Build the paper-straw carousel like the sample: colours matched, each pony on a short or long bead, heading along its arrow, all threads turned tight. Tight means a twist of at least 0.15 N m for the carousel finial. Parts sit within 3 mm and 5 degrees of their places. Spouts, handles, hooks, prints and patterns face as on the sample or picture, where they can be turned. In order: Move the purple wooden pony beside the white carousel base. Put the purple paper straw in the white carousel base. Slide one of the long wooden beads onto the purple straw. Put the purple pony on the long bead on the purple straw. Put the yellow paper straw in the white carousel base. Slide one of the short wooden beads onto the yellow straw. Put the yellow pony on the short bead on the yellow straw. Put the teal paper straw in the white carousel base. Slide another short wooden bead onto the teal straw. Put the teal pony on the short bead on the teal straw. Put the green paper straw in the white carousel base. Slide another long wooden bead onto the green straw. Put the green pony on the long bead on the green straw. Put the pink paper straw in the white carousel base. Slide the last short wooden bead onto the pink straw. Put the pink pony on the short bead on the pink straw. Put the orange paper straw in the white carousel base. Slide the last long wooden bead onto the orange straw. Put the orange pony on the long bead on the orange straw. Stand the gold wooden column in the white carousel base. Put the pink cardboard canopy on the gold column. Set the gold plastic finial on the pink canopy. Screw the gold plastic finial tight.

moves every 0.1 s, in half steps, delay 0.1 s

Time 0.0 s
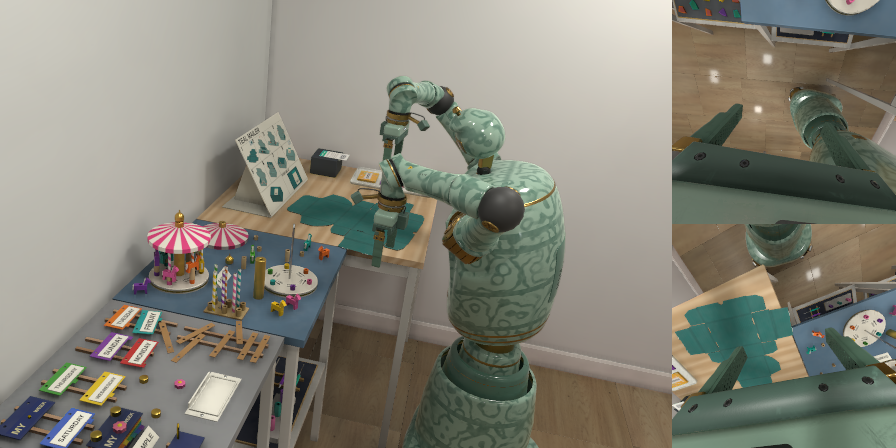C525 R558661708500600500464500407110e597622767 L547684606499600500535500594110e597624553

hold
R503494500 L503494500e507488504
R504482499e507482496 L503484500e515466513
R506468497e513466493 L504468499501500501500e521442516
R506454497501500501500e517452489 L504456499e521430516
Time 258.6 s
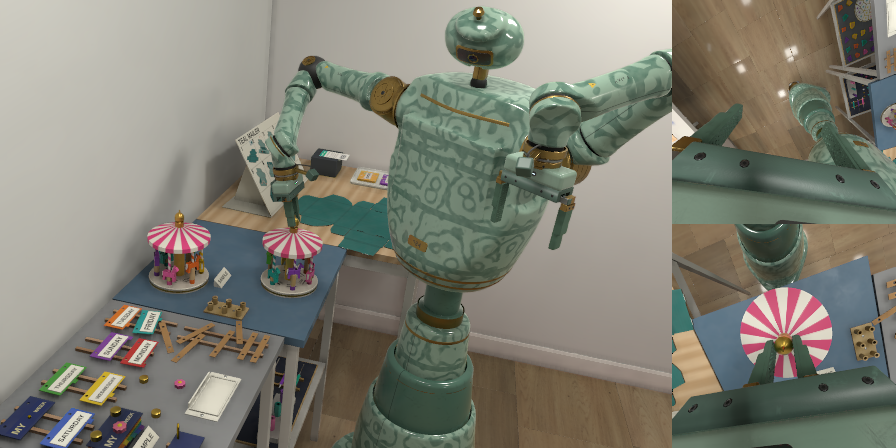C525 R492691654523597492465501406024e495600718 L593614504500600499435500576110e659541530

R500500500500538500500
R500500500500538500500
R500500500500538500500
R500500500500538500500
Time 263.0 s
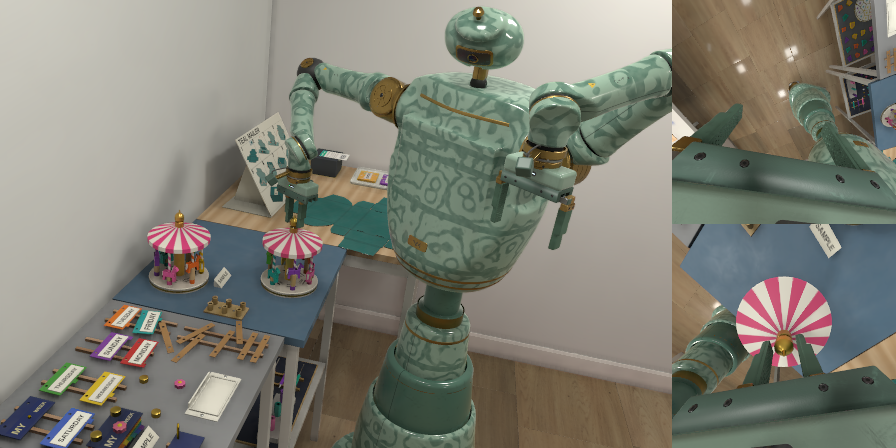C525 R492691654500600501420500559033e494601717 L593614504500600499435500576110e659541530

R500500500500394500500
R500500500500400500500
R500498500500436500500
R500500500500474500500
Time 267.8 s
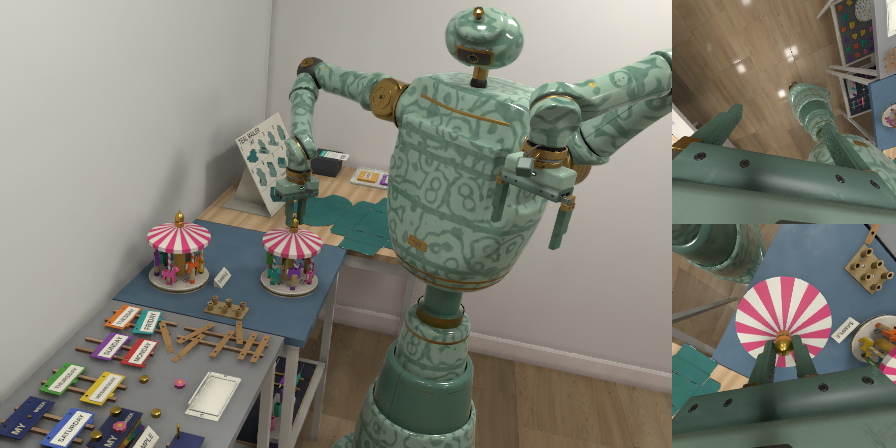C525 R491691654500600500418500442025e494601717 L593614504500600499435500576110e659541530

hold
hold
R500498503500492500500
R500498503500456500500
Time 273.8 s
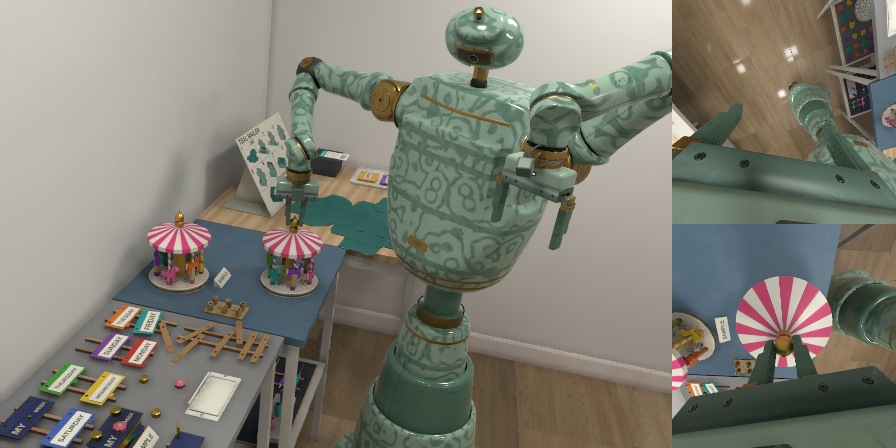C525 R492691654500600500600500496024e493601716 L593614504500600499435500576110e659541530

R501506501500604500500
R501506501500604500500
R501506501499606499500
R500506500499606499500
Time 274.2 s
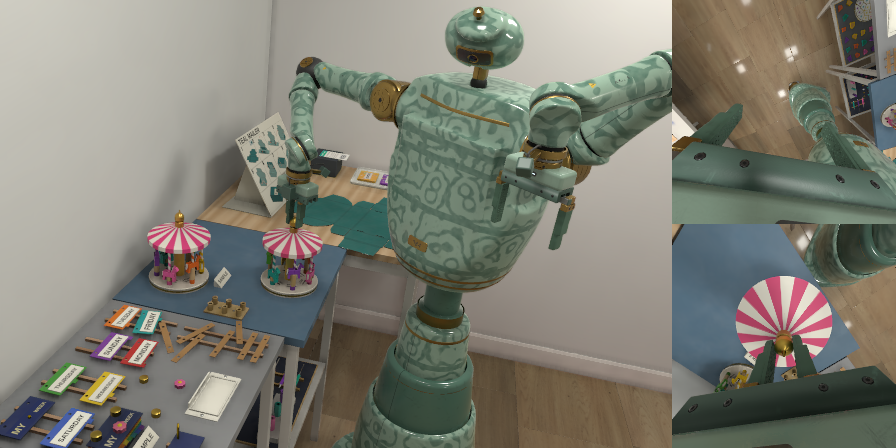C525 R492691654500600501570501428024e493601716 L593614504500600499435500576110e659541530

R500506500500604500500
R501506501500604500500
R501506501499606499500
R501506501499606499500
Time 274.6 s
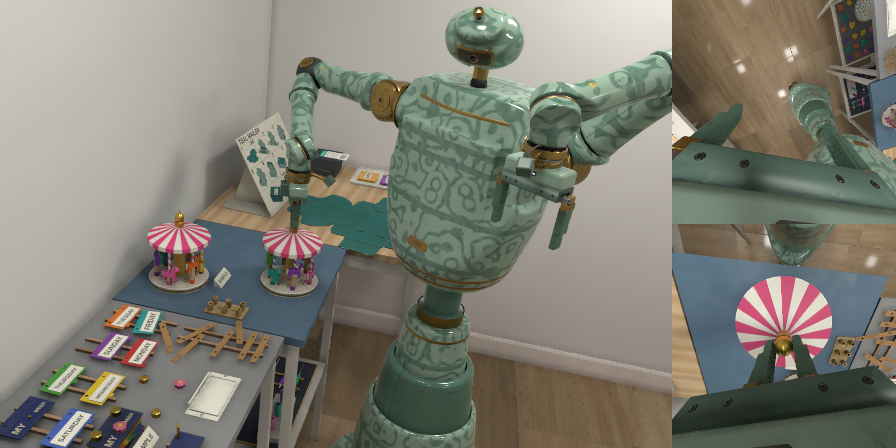C525 R491692654500600501500501400024e493601716 L593614504500600499435500576110e659541530

R500506500500604500500
R500506500500606500500
R500506500500598500500
R500506500500562500500
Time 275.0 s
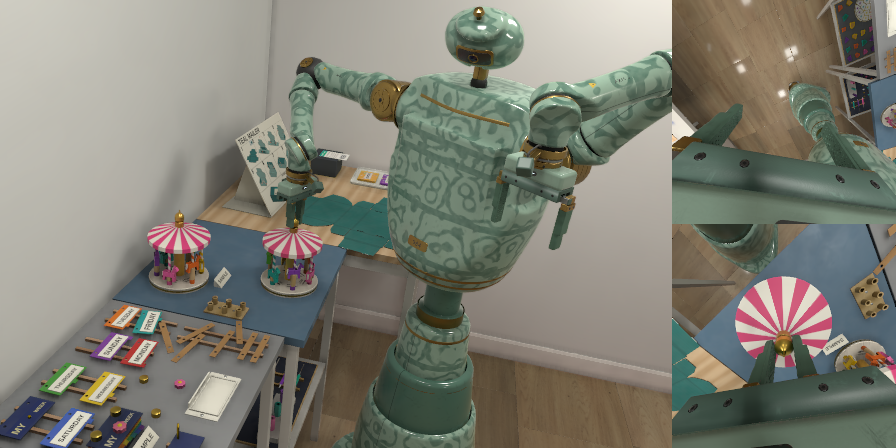C525 R492692654500600501431501428024e493601716 L593614504500600499435500576110e659541530

R500506500499524499500
hold
R500504500500500500500
hold
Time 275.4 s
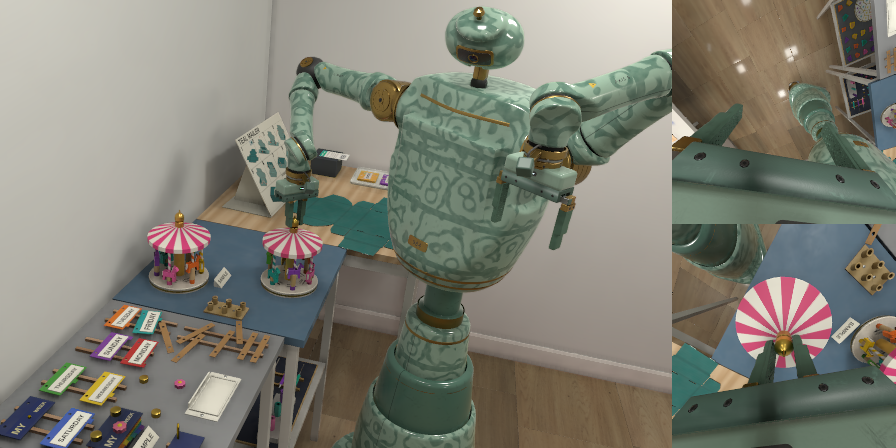C525 R492692654501600500419501442024e493601716 L593614504500600499435500576110e659541530

hold
R500504500500498500510
R500504500500498500509
hold
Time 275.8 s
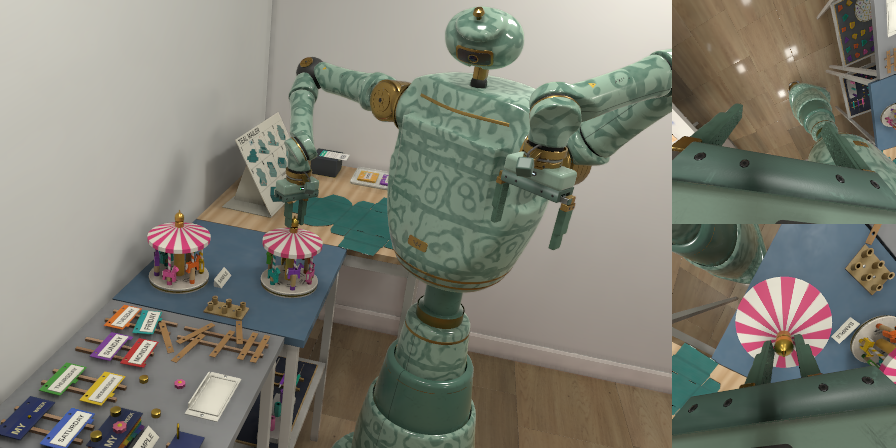C525 R492692654500600501419501442034e493601716 L593614504500600499435500576110e659541530

R501502501500500500500
R501500501500494500500
R500498500500456500500
R500498500500416500500
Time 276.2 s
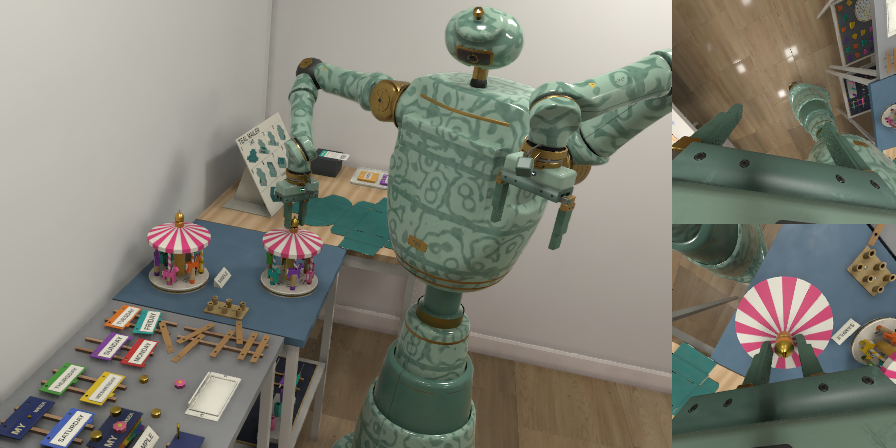C525 R492692654501600501422501438033e493601716 L593614504500600499435500576110e659541530

R500500500500396500500
R500500500500392500500
R500498500500392500500
R500498500500392500500
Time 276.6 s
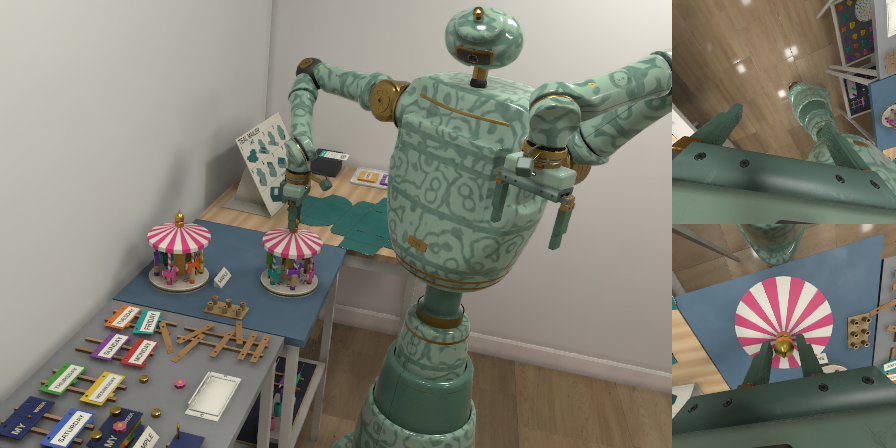C525 R492692654501600501485501401033e493601716 L593614504500600499435500576110e659541530

R500500500500392500500
R501500501500392500500
R501498501500392500500
R500498500500392500500
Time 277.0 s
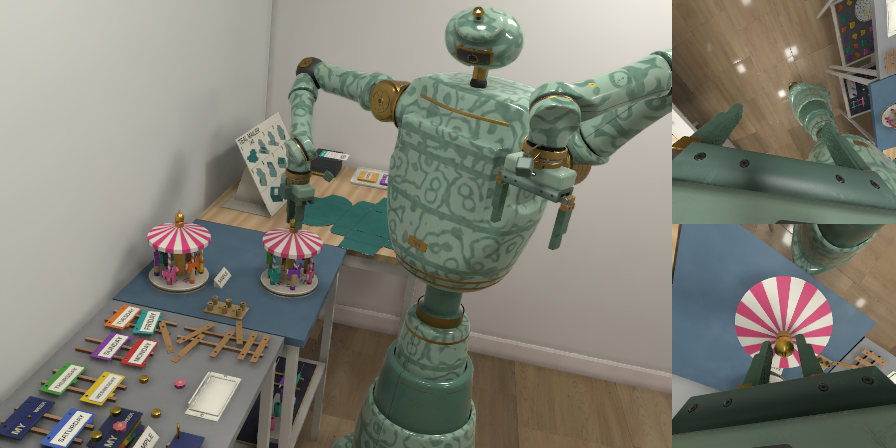C525 R492692654501600500560500420033e493601716 L593614504500600499435500576110e659541530

R500500500500392500500
R500500500500392500500
R500498500500392500500
R500498500500392500500
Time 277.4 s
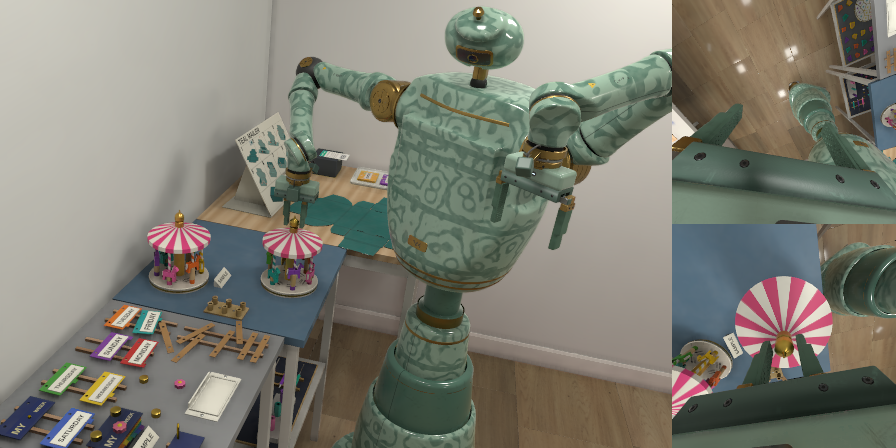C525 R492692654501600500599499485033e493601716 L593614504500600499435500576110e659541530

R500498500500392500500
R500500500500394500500
R501500501500392500500
R501500501500392500500
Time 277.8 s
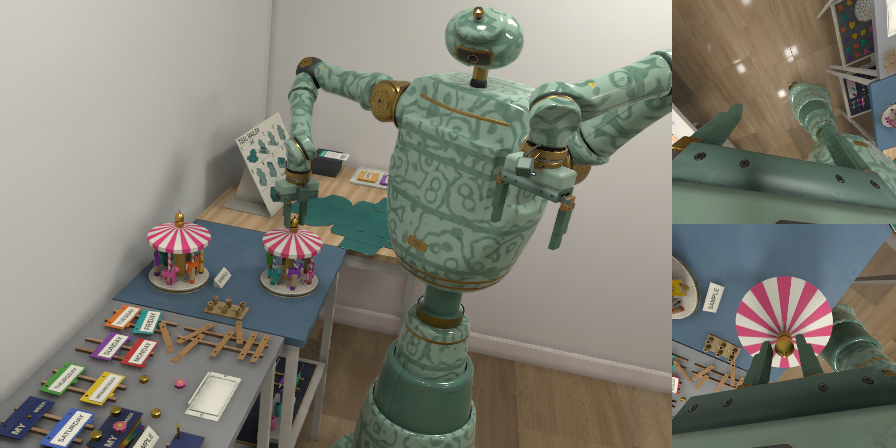C525 R491692654501600501580499559033e493601716 L593614504500600499435500576110e659541530

R500498500499392501500
R501498499499392501500
R500498500500392500500
R500500500500392500500
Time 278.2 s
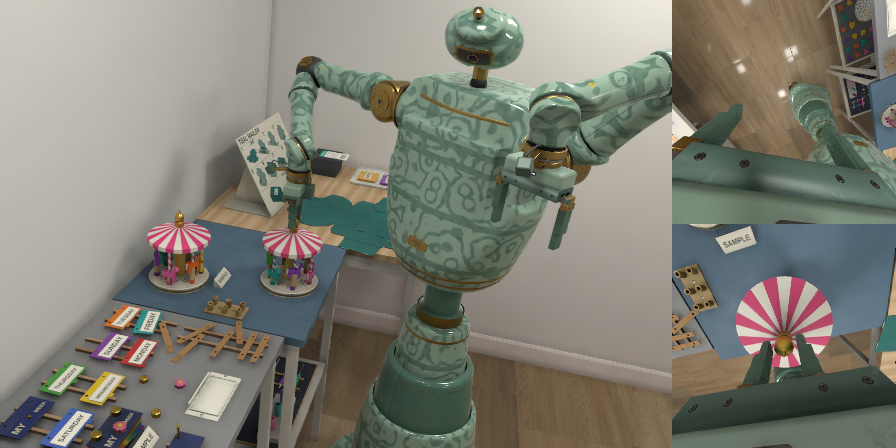C525 R492692654501600500514500599033e493600716 L593614504500600499435500576110e659541530

R500500500500392500500
R500498500500392500500
R500498500500392500500
R500498500500392500500
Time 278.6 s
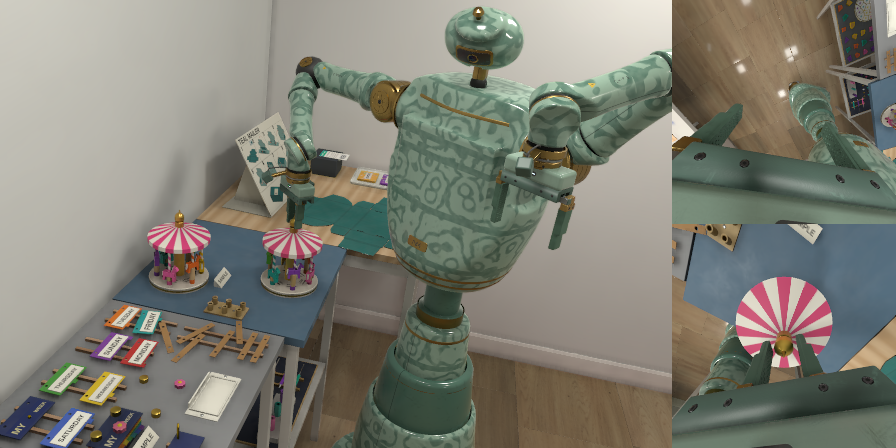C525 R491691654501600501440500580033e493600716 L593614504500600499435500576110e659541530

R500500500500392500500
R501500501500392500500
R501500501500392500500
R500498500500400500500
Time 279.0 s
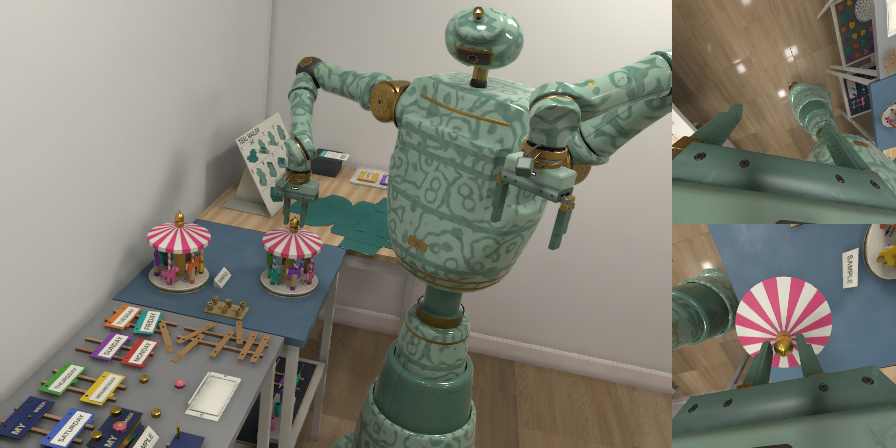C525 R492692654501600501401500514033e493600716 L593614504500600499435500576110e659541530

R500498500500436500500
hold
R500500500500496500500
R500500500500500500494
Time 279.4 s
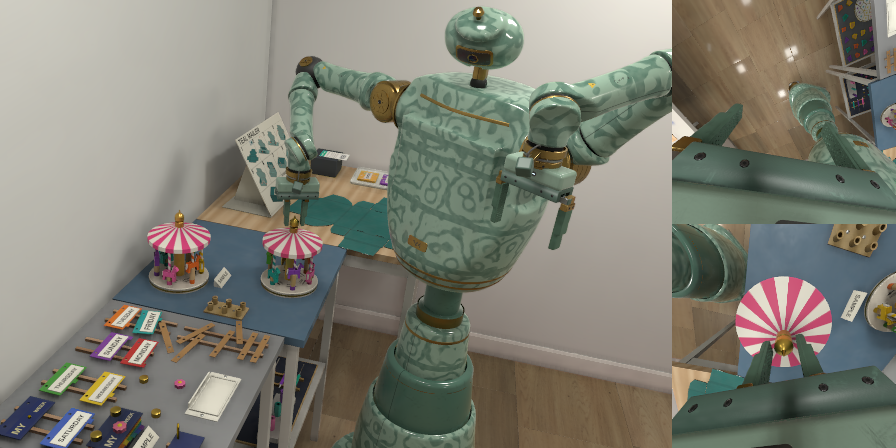C525 R492691654500600501403501476033e493600716 L593614504500600499435500576110e659541530

hold
R500500500499500499494
hold
R500498500500500500494
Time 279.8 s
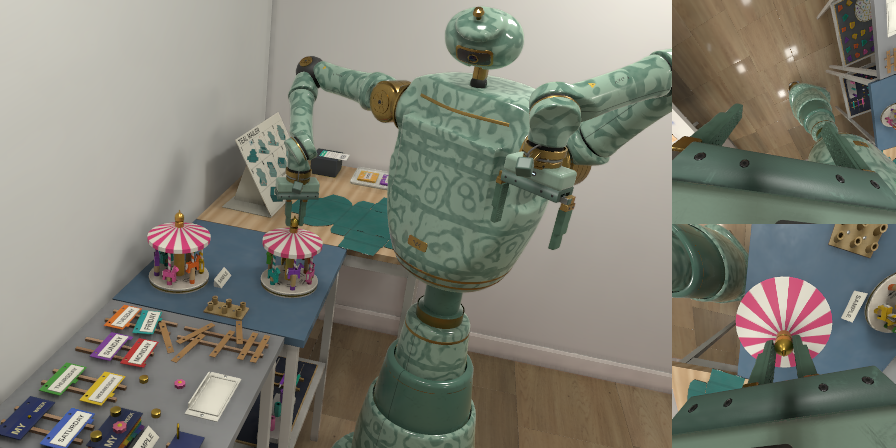C525 R492691654501600500403501475024e493600716 L593614504500600499435500576110e659541530

hold
R500500500500508500500
R500500500500546500500
R500500500500588500500
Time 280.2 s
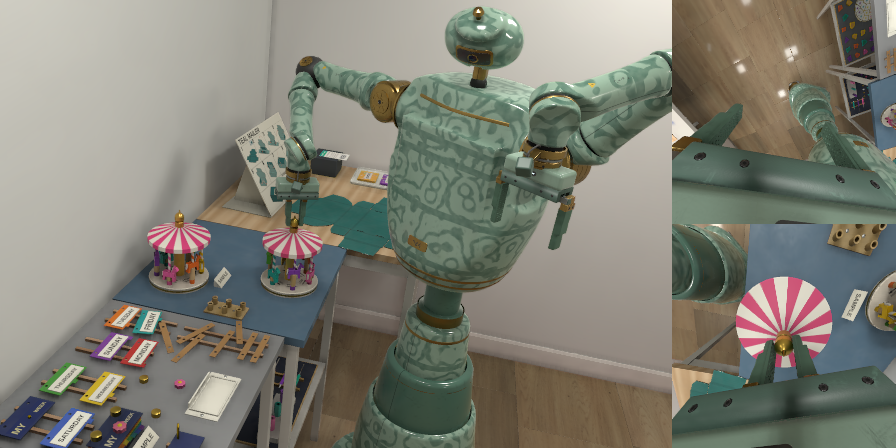C525 R492691654501600501402501481024e493600716 L593614504500600499435500576110e659541530

R500502500500610500500
R500502500500612500500
R500502500500614500500
R500504500500614500500
